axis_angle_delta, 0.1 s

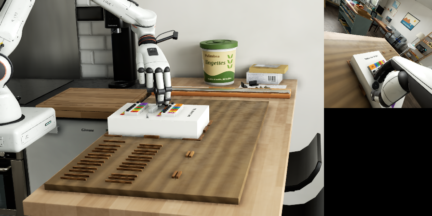R 578 198 101, 0 0 -100, 45 -89 0, 36, tips 21 38 176, 34 95 178, 9 95 177, -14 57 94, -30 55 84. Base. Camera 1034 -1577 544, -24 94 -25, 97 24 -4

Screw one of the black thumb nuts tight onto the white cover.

position: -0.1 0.0 0.1; rotation: 0.02 -0.01 1.00 22.5; thumb: 0.0 0.0 0.0; index: 0.0 0.1 -0.1; middle: 0.0 0.1 0.0; ring: 0.0 0.0 0.0; little: 0.0 0.0 0.0
base: 0.0 0.0 0.0
